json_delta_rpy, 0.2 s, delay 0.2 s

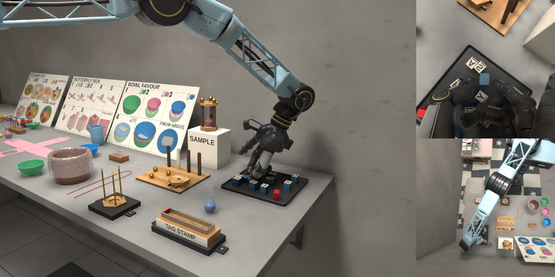R 831 -204 32, -27 33 -90, 72 70 4, 28, tips 0 -27 176, 30 126 156, 0 25 178, -30 -25 119. Base. Camera 88 -767 423, 67 69 -29, 71 -70 -1

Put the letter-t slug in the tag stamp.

{}
